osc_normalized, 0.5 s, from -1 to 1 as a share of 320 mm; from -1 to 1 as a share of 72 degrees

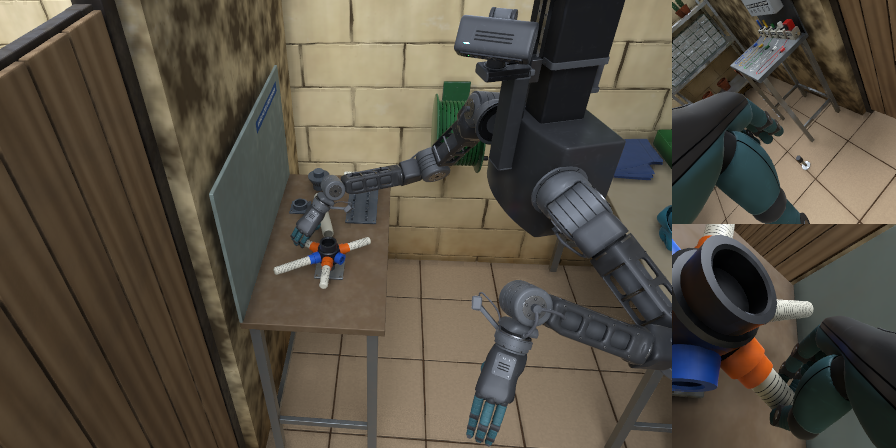R 593 -363 880, 27 -25 -93, 70 71 1, 19, tips 12 30 124, 21 65 126, 2 65 126, -13 61 121. L 349 526 1163, 5 0 -100, -60 -80 -3, 96, tips 15 12 123, 21 -106 124, 4 -106 125, -13 -107 122. Base. Camera 679 1020 2054, -11 -77 -62, -98 18 -4

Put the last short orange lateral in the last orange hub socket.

[0.053, -0.048, 0.003, 0.000, 0.000, 0.004, 0.90, 0.000, 0.000, 0.000, 0.000, 0.000, 0.000, 0.000, 0.000, 0.000, 0.001, 0.005, 0.001, 0.000, 0.000, 0.000, 0.000, 0.000, 0.000, -1.00, 0.000, 0.000, 0.000, 0.000, 0.000, 0.000, 0.000, 0.000, 0.000, 0.000, 0.000, 0.000, 0.000, 0.000, 0.000]
